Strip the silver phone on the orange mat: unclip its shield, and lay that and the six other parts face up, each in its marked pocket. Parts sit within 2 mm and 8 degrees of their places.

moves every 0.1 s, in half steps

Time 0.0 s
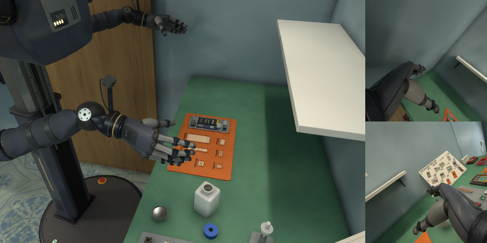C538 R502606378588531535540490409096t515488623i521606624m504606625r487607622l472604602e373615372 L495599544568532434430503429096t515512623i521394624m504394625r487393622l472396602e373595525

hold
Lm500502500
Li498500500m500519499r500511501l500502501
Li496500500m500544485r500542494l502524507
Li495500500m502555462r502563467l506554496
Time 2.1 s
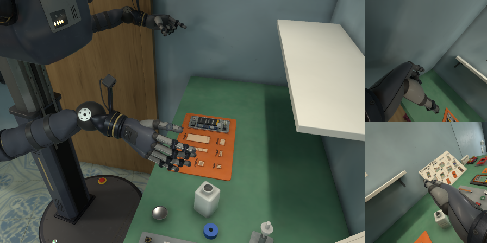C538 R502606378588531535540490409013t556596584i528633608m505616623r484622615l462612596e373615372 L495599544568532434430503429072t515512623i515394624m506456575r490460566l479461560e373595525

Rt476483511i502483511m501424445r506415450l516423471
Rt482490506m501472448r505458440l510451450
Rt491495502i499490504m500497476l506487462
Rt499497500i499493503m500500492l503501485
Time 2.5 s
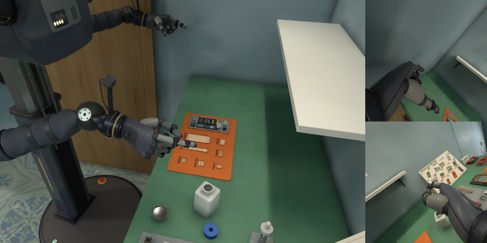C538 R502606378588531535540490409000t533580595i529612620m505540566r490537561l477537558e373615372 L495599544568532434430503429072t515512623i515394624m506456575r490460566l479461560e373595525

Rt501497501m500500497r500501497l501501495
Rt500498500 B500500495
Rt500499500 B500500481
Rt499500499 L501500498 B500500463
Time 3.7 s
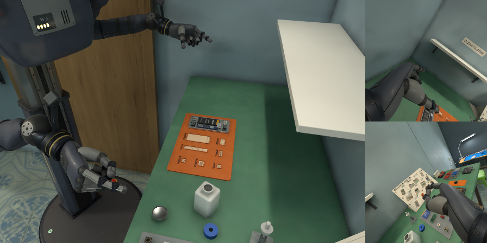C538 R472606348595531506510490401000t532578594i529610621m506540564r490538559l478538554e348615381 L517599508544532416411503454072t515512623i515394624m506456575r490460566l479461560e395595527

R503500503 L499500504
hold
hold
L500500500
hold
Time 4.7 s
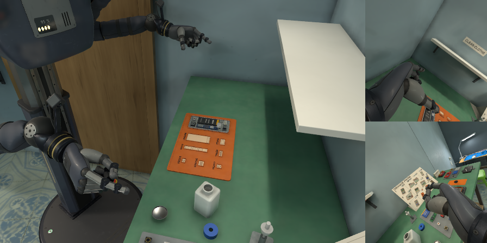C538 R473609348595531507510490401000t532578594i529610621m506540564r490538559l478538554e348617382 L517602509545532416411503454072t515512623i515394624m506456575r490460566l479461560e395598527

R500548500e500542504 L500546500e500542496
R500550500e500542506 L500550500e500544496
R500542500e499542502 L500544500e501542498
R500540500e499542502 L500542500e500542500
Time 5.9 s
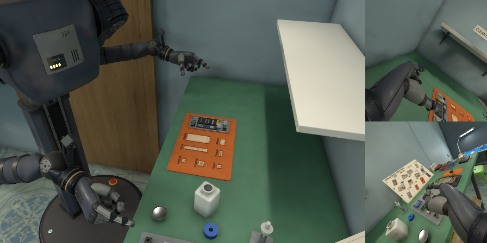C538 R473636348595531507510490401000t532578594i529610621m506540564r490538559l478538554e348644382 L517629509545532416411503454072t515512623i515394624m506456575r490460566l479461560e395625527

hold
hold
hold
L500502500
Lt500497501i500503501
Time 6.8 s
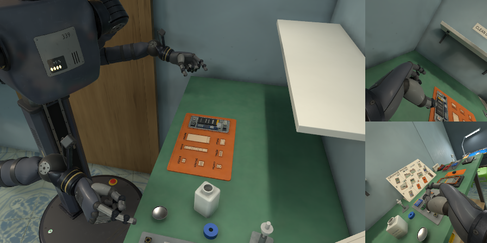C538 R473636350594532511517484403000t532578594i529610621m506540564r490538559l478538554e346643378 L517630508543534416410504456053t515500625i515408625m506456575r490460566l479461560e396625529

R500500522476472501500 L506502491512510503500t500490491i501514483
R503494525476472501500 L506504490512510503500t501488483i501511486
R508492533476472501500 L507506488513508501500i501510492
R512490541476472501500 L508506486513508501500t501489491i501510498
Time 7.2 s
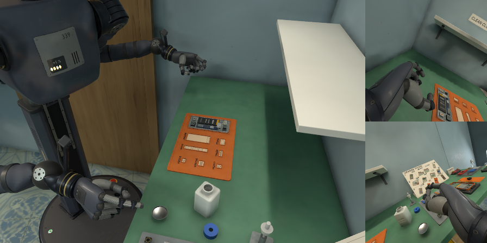C538 R474636356590536524537467413000t532578594i529610621m506540564r490538559l478538554e342638369 L518631506536542417407507463030t517485610i517425608m506456575r490460566l479461560e399624533

R517488545476472501500 L509506482510510502500t500490497i500506500
R518486548476472501500 L511508478510510502500t500490499i500505500
R520486549476472501500 L513508477512510503500t500496498i501507497m500500499r500499499l500500499
R520488547476472501500 L513508477512510503500t500503500i500502500r500499500
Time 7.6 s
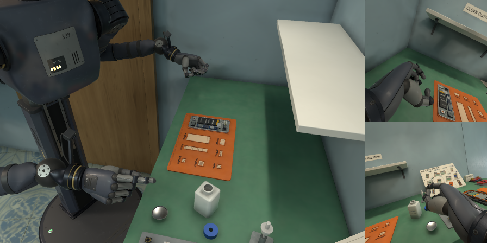C538 R477633367583543535554453430000t532578594i529610621m506540564r490538559l478538554e345633358 L520633502529550418405508471015t517475606i517433607m506456574r490460566l479461560e404623538

R522492547476472501500 L512510475511510500500t501500500
R522494547476472501500e539466438 L514512471511508500500t501498500m500500501
R524496548476472501500e545464440 L516514470512508503500t501491497i502509496m500500499r500500499l500500499
R525500546476472501500 L516514470512510503500t500498500i500500499m500500501r500501500l500500501
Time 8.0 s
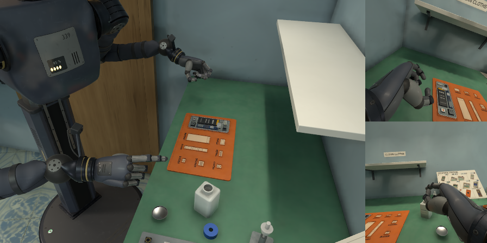C538 R482632378575551543567442453000t532578594i529610621m506540564r490538559l478538554e354627345 L523636496523557421403509478012t518473606i518435607m506456574r490459566l479461559e410625541

R527504547476470501500 L516516470511510500500l500500501
R527506547475472503500 L516518470511510500500i499495502m500500501
R527510545476472501500 L516518470512510503500
R529512546476472501500 L516520470512508503500
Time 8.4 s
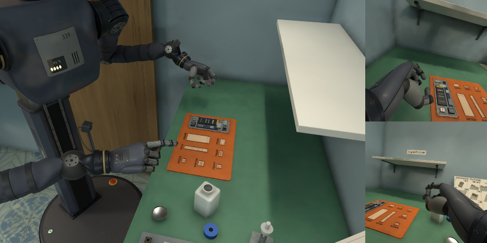C538 R488634389564560547575437480000t532578594i529610621m506540564r490538559l478538554e367619336 L526640489516564425401510487013t517473606i517433608m506456575r490460566l479461560e418627542

R531506547476472501500 L516520470512508503500
R531502547476472501500 L515520472512510503500
R532510545475472503500 L515518474511510500500
R532520545475472503500 L513518473511510500500
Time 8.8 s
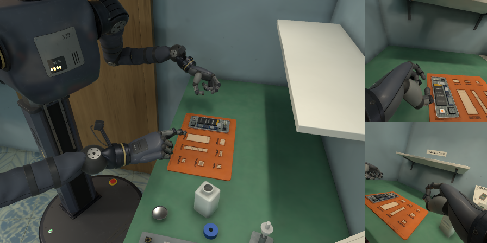C538 R494636399553570548577436508000t532578594i529610621m506540564r490538559l478538554e384608330 L530644483511570430401510495013t517473606i517433608m506456575r490460566l479461560e426629543

R533524547476472501500 L512518475512510503500
R535524548476472501500 L511516478512508503500
R537518549476472501500 L510516480511508500500
R537514549476472501500 L509514482511510500500
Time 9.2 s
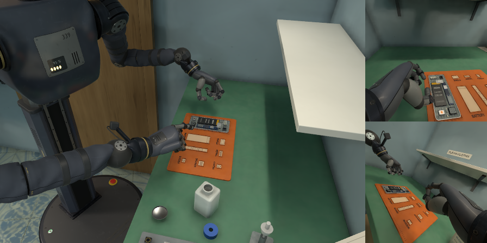C538 R502642409542579544572441536000t532578594i529610621m506540564r490538559l478538554e404597331 L532648478505576436400509502013t517473606i517433608m506456575r490460566l479461560e433630543

R535512548476472501500 L508512484512510503500
R536510546475472503500 L508510486512510503500
R534506539473474502500 L507510488510510502500
R532502534474474501500 L506508490511508500500
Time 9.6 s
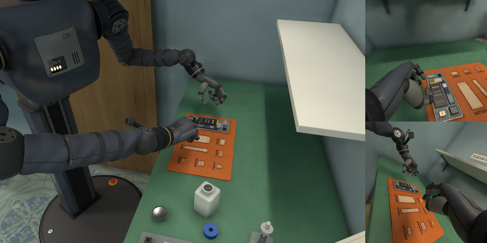C538 R509644419533587536563452561000t532578594i529610621m506540564r490538559l478538554e424582339 L533651475499582442401507511013t517473606i517433608m506456575r490460566l479461560e441629544

R528500528476472501500 L504506491513508501500
R524496520476474501500 L503504493512510503500
R518496514482480502500 L501502496508508501500
R513498511489486500500 L501502496504504500500
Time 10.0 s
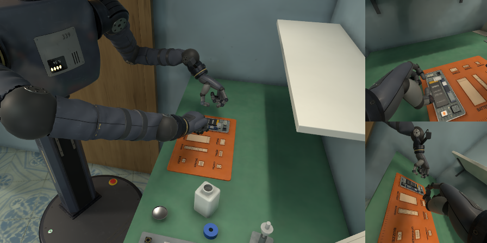C538 R514644423526593526550464579000t532578594i529610621m506540564r490538559l478538554e436569350 L534653473495586449402505518013t517473606i517433608m506456575r490460566l479461560e446628546

R504500506494494500500
hold
hold
R500500500
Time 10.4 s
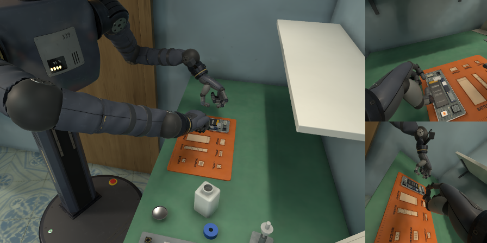C538 R515644424525594524548466581000t532578594i529610621m506540564r490538559l478538554e438567352 L534653473495586450402505518013t517473606i517433608m506456575r490460566l479461560e447628546

hold
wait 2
R502504507 L499502497504500500500
R504512517 L501504492509500499500
R508524529e511532517 L504508484514502497500
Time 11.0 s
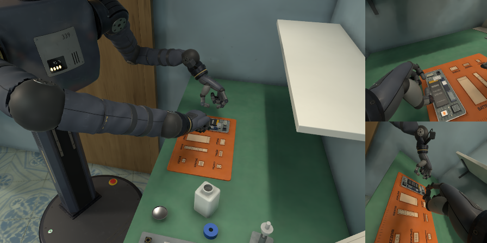C538 R516646426525594524548466581000t532578594i529610621m506540564r490538559l478538554e439569353 L534653473495588453402504518013t517473606i517433608m506456575r490460566l479461560e448628545

R514532540e517542528 L505512481521502495500
R517544554e521556540 L506516474526500495500
R520552564e521564551 L508518469526500495500
R518556559e514566551 L509520465524500494500
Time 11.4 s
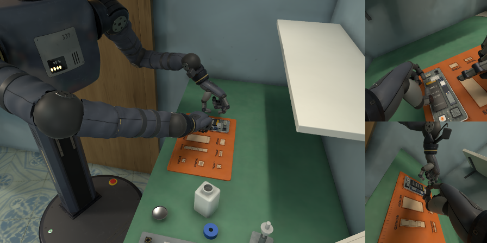C538 R519655437525594524548466581000t532578594i529610621m506540564r490538559l478538554e443581362 L536657468498595469402504520013t517473606i517433608m506456575r490460566l479461560e455630541

R514554546e508562546 L511520468524500494500
R508548529e500556532 L507518471524500494500
R503538514e495546519 L505514476524500494500
R499532504e491540512 L502508484519500497500
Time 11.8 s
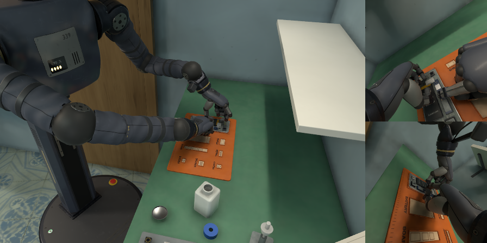C538 R522666444525594524548466581000t532578594i529610621m506540564r490538559l478538554e443593370 L538661462502599487402505521013t517473606i517433608m506456575r490460566l479461560e462634534

R498530499e488538508 L502504490512500498500
R497540497e486546509 L501502496505500498500
R495552496e483552515
R496546499497500503500i501494503e492532516
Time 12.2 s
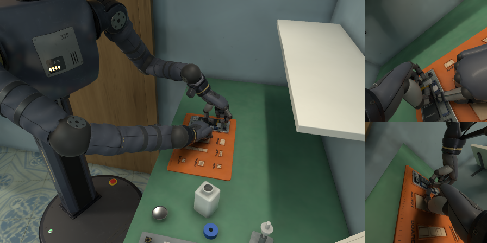C538 R521670443527592527547462580000t532580592i528621616m506540564r490538559l478538554e439603370 L537661461504600493402506521013t517473606i517433608m506456575r490460566l479461560e464634532

Rt500497503i501490505
Rt501496505i501487506
Ri501485507
Rt501495506i501483508
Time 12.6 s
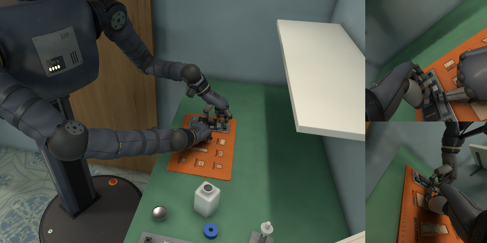C538 R521671443527592529547461579000t532583589i529623615m506540564r490538559l478538554e438604370 L538662461504600492402506521013t517473606i517433608m506456575r490460566l479461560e464634532

Rt501494507i501481508
Rt501493508i501480509
Rt501493509i500479509
Rt501492509i500477509
Rt501491510i500477509
R499536504t500490510i500475509 L506506502
Rt500490510i500474509 L507508503
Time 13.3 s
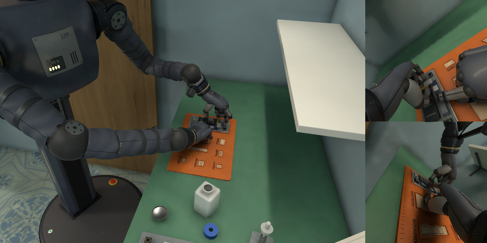C538 R521670444527592530548460579000t533580592i529619617m506540564r490538559l478538554e438604370 L538662461504600492402506521013t517473606i517433608m506456575r490460566l479461560e464634533

Rt501490510i500474509 L508506501
Ri499473509 L508504501
Rt501491510i499472509
Ri499471509
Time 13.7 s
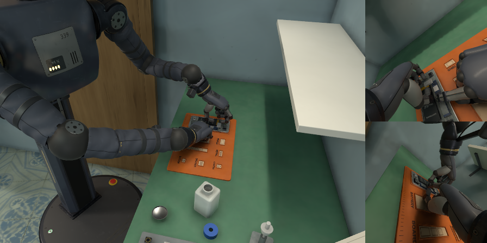C538 R521670444527591530548460578000t532578594i529617618m506540564r490538559l478538554e438604370 L538662461504600492402506521013t517473606i517433608m506456575r490460566l479461560e464634532

Rt501491509i499470509
Ri499469508 L506506500
Ri499468508 L513516499499502502500
Rt501492507i499467508 L519520497
Ri498466508 L515516500
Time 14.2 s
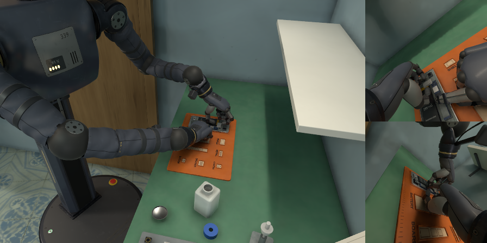C538 R521669444527591530548460578000t533577596i529615619m506540564r490538559l478538554e438604370 L540664461504600492403505522013t517473606i517433608m506456575r490460566l479461560e465634532

Rt501493506i498466508 L508512501t500495500i500505500
Ri498465508 L504510501
Rt501494506i498465507 Li500505500
Rt501494505 Li501505500
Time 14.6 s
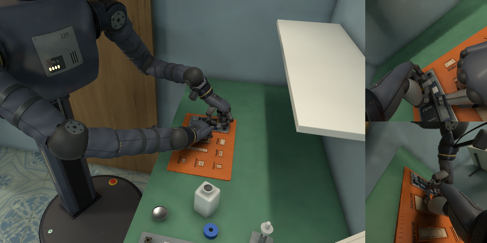C538 R521669444528591530548460578000t532577596i529615620m506540564r490538559l478538554e438604370 L540665461504600492403505522007t517469606i518438608m506457574r490460566l479461560e465634532

Ri498465507 L506508500i501505500
Rt501495505i498464507 Lt500499501i501505500
Rt501496504 Lt500497501i500500499
Lt500499499i500503498
Lt501492496i502510494m500500497r500499498l500500498
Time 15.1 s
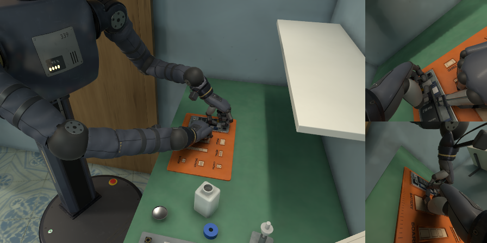C538 R521669444528591530548459578000t532576596i529614620m506540564r490538559l478538554e438604370 L540665461504600492403505522004t517467606i518440608m506457574r490460566l479461560e465634532

Rt501497503 Lt502486492i503517490r500500497l501500497
Lt503482490i504519488m500500497r500500497
Lt502481490m500500497r500500497l501499497
Rt502498503 Li503520487m500500497r500500497
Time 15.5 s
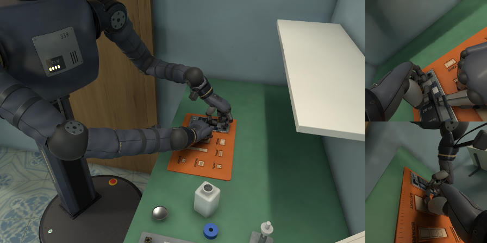C538 R521669444528591531548459578000t532577596i529614620m506540564r490538559l478538554e438605370 L540665461504600492403506522004t517467606i518441609m506456570r490460562l479460556e465634532

Rt502498502 Lt502481489m500500497r500500497l500500498
L504502501m500500497r500500497l500500498
L504498500
Rt501498501 L504494500m500500497r500499497l500499498
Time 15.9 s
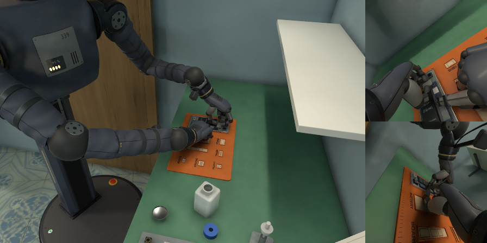C538 R521669444528591531547459578000t533577596i530614620m506540564r490538559l478538554e438605370 L540665461503600492403505522003t518467607i519441609m506456567r491460559l479460554e465634532

Rt501499501 L504488500
L504484500m500500497l500499498
L502488501m500499498r499499499
Rt500499501 L504496501
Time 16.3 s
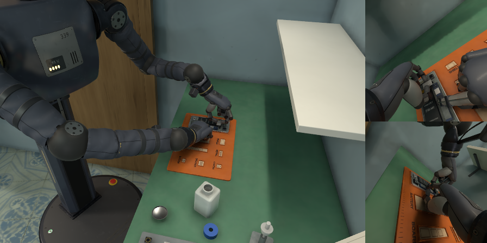C538 R521669444528591531547459578000t533577595i529614620m506540564r490538559l478538554e438605370 L540661461504600492403505522004t518467607i519441609m506456563r490459557l478459551e466634532

hold
Lr500499499l500499499
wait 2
R498524499t500500501 Lt502483489i503518488r500499500
R500504500e521462502 L504502500t502486491i503515490m500499499
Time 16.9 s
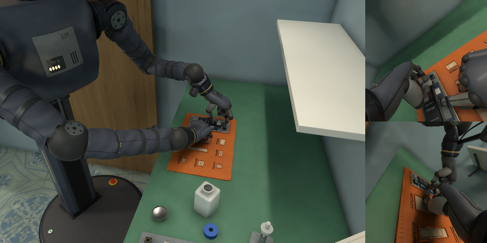C538 R521669444528591530548460578000t533577596i529613620m506540564r490538559l478538554e438604370 L540661461504600492403505522004t518467607i519441609m506455563r490458556l478458551e466634532

R502492501t500501499i498465506e520462499 L504498500t501488492i502513491
R497488492e514464492 L503494499t501489494i503511493
R486480464i497473502e496470466 Lt500490494
R476476435i498479501e477478439 L499496497t500491495i501509494
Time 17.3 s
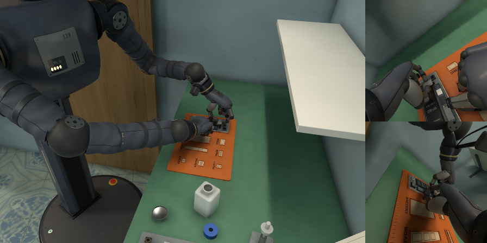C538 R520664442526593526548464580000t533577595i528585626m506540564r490538559l478538554e439599366 L541661461503600492403505522004t518467607i521442609m506455562r490457556l478458551e467634532

R472468418i500505500e466476427 L499500491t500492495i499509495
R467462414i501519498e459472424 L500502483i500508495
R465464413i501521497 L502506468t501493496
R465466413i501515497 L502508456
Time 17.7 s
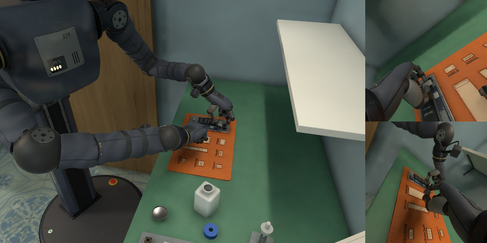C538 R513657424526594524548466581000t533578595i528599625m506540564r490538559l478538554e430594349 L541661457503600492403505522004t518467607i519441609m506455562r490457556l478458551e468635529

R466468411i501511497 L502512441
R466468411 L503514432
R467466414 L503512439i501508496
R466464416 L501508449
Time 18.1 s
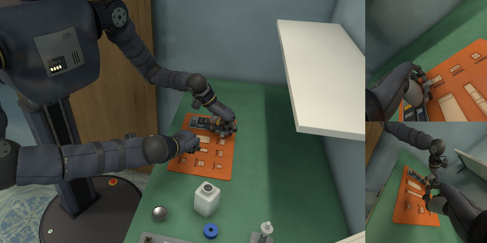C538 R506649404526594524548466581000t533578595i529609622m506540564r490538559l478538554e418590336 L542663443503600492403505522004t518467607i519441609m506455562r490457556l478458551e472639517

R468462417 L501506464t500494496
R468460417 L502504479
R472462424 L499504491
R474468434
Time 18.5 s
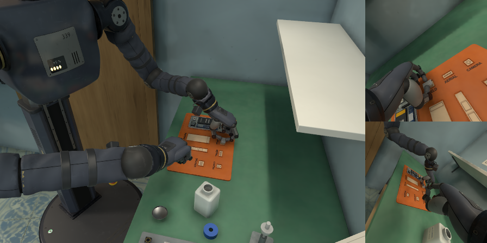C538 R499640386526593525548466581000t533578595i529609622m506540564r490538559l478538554e405586328 L542664438503600492403505522004t518467607i519441609m506455562r490457556l478458551e473640512

R480476451 L500500500
R488484470
R497494486
hold
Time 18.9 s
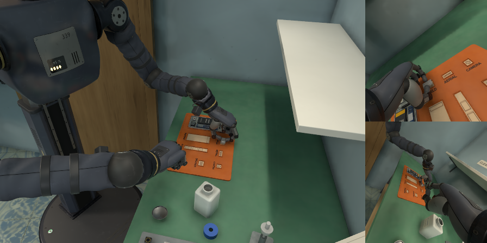C538 R496637379525594525548466581000t533578595i529609622m506540564r490538559l478538554e401584325 L542664438503600492403505522004t518467606i519441609m506455562r490457556l478458551e473640512

hold
hold
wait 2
L498498499
L496498500
